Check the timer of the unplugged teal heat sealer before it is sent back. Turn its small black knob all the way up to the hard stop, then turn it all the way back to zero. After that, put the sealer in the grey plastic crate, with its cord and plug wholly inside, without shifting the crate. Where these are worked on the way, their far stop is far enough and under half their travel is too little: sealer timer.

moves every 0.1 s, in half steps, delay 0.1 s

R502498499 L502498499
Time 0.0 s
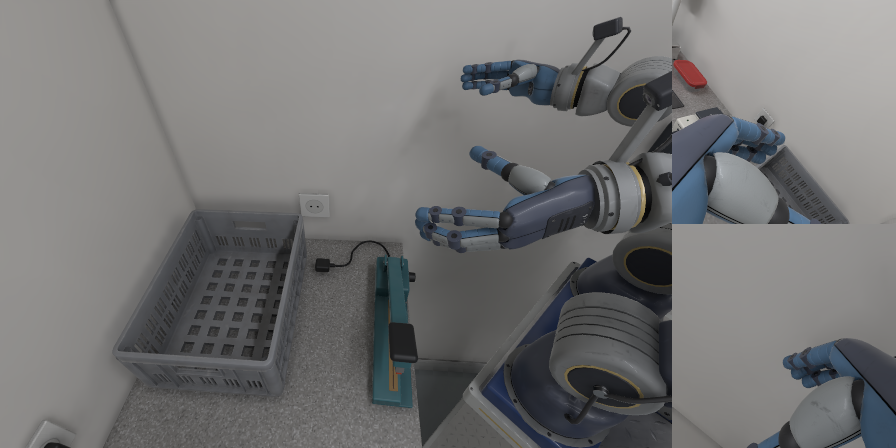C545 R557552388401515503504510599081t513490603i518589604m503590605r489590602e664527311 L530551318430514571565471570081t513510603i518411604m503411605r489410602e647550260

R502494499 L502494499
R501482497e500482500 L501482497e500482500
R499466498e498464501 L499466498e501464502
R499452498e500458500 L501452497e498456501
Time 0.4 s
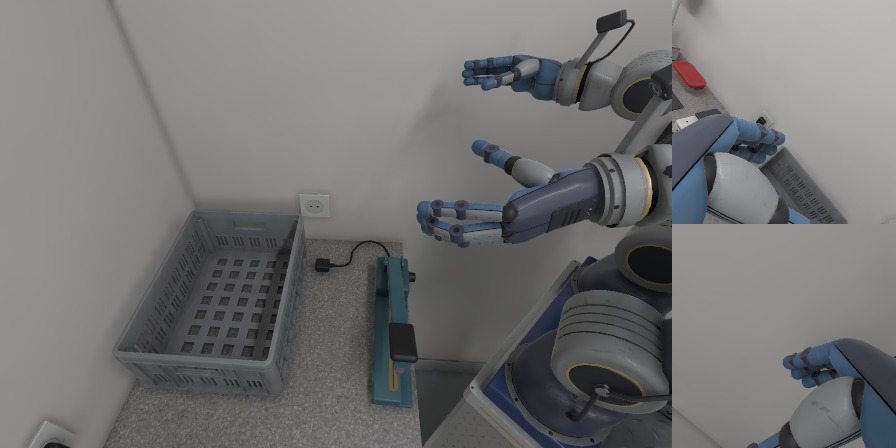C545 R557549388401515503504511599081t513490603i518589604m503590605r489590602e664525311 L530548318430514571565471570081t513510603i518411604m503411605r489410602e647549259

R502450499e502460499 L502450499e497458497
R502452499e502460499 L502452499e497458497
R501456497e500460500 L500458500e500460500
R501460497e500460500 L499462498e501460502
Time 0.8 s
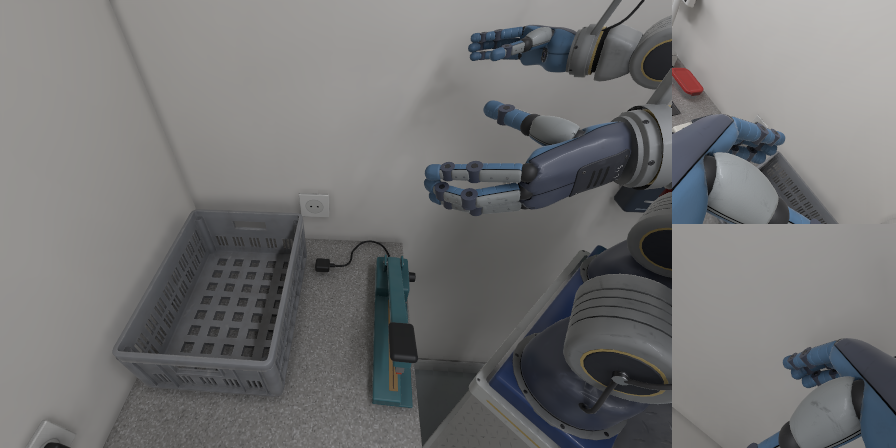C545 R557538388401515503504511599081t513490603i518589604m503590605r489590602e664516311 L530538318430514571565471570081t513510603i518411604m503411605r489410602e646539259

R502470499e496458501 L501470497e506462505
R502486499e496472501 Le506476505
hold
hold
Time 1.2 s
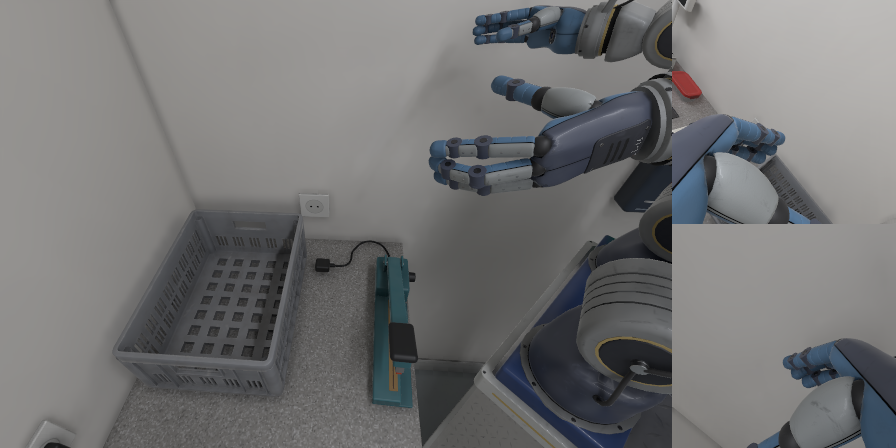C545 R557533388401515503504510599081t513490603i518589604m503590605r489590602e664508311 L530533318430514570565471570081t513510603i518411604m503411605r489410602e647532260

hold
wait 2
Li499500500m500504500r500501500
Li498500500m500524497r500515501
Li496500500m501545480r500540492
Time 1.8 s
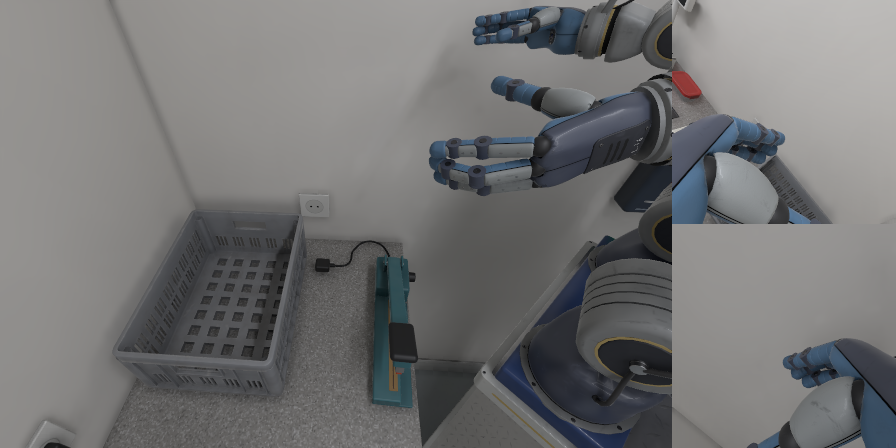C545 R557533388401515503504511599081t513490603i518589604m503590605r489590602e664508311 L530533318430514571565471570081t513510603i517411604m503413605r489411602e647532260

Li496500500m501544466r502553468
Lm501526463r502538454
Lm501509477r502515464
hold
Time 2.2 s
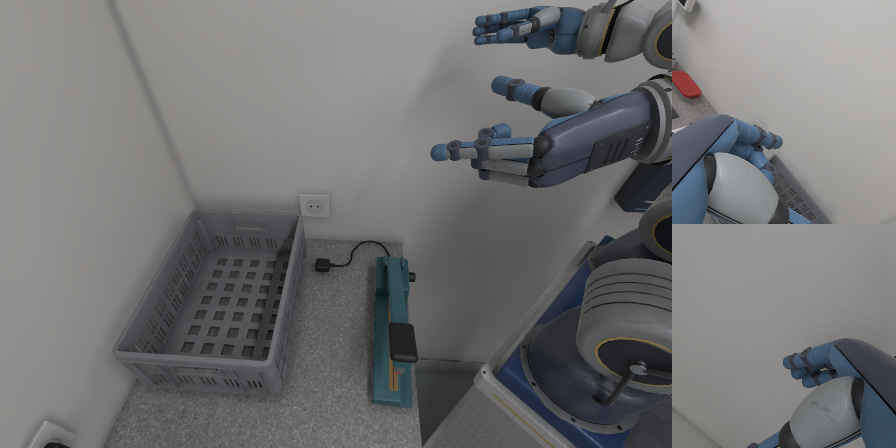C545 R557533388401515503504511599081t513490603i518589604m503590605r489590602e664508311 L530533318430514571565471570061t513510603i513412604m505462569r491467565e647532260

Lm500501496r500500495
L500498500t500496501i500504501r500500498
L495496510489502499500t500488501i500512501
L490494522474504498500t500486501i500512501
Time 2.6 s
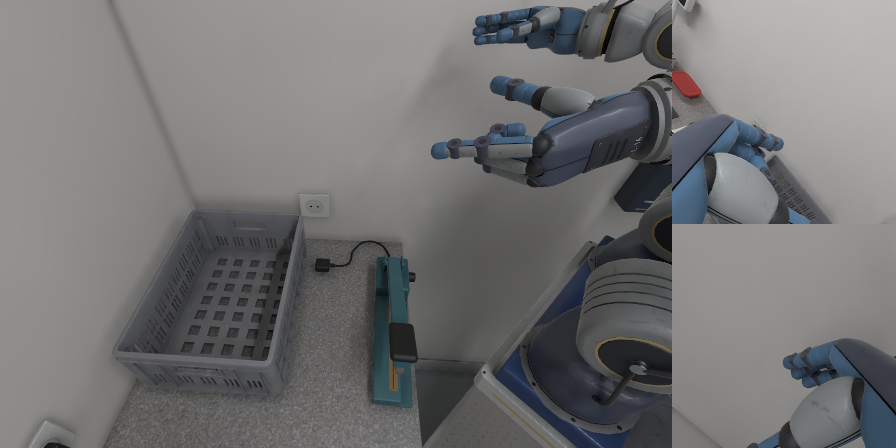C545 R557533388401515503504511599081t513490603i518589604m503590605r489590602e664508311 L529533318431514570565472570056t513508604i513416605m505463562r491466556e647532260

L486494534463506497500t500488500i500509499
L484496543455506497500t500489500i500508499
L483498547451508497500t500487500i500510500
L483498547449510499500t500494500i500504500e448454523
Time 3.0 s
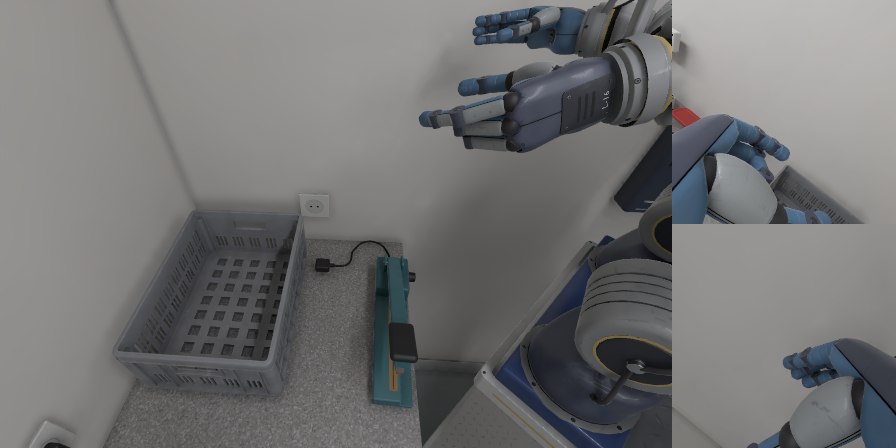C545 R557533388401515503504511599081t513490603i518589604m503590605r489590602e664508311 L525533328435541564569495572030t513490605i513431605m505463562r492466555e637520264

L483502545448508502500t501477496i501521496m500500498r500500498
L482506543447506504500t500498500i500504500m501500500r501500500
L482508537447500506500t500499500i500503500m500500501r500500501
L483510533448496508500t499507501i499494501r500500501
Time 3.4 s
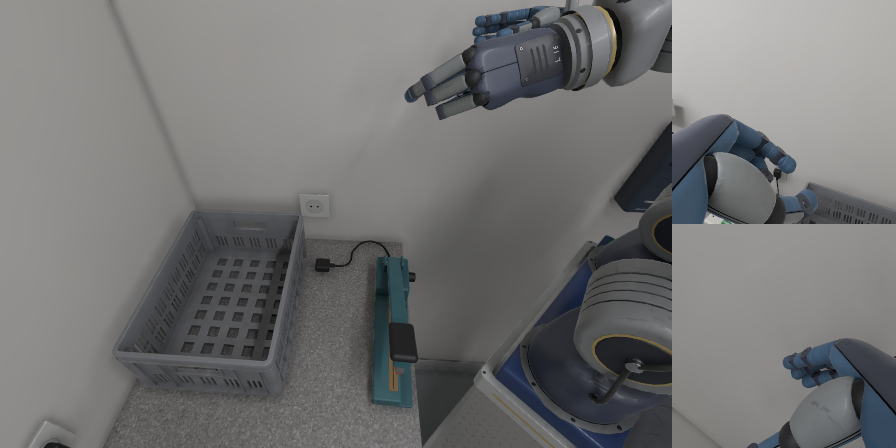C545 R557533388401515503504511599081t513490603i518589604m503590605r489590602e664508311 L522535336437560549572522566013t513479604i513442605m505464561r492466555e629513270

L480512529449492512500
L479514527450490514500
L480516523450492514500
L481516521448494514500
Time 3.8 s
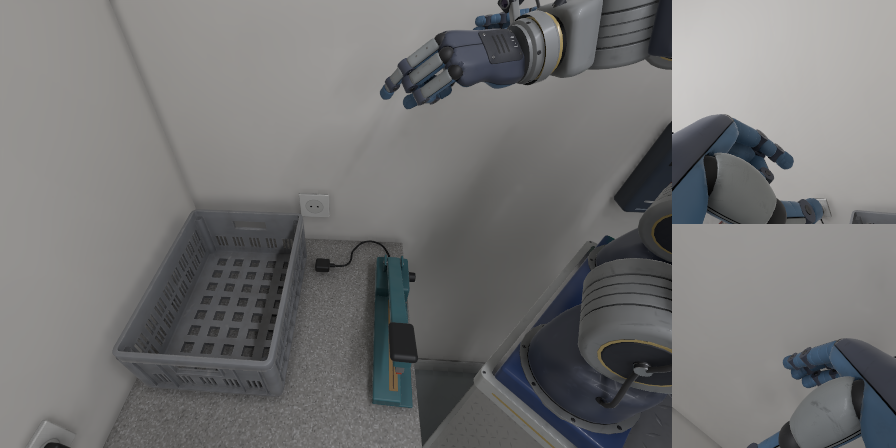C545 R557533388401515503504511599081t513490603i518589604m503590605r489590602e664508311 L517538342429568519564553556020t512484604i513438605m505463563r492466556e621506284

L481518519447496512500
L480522517449498512500
L481528519449500510500
L481530521447500506500
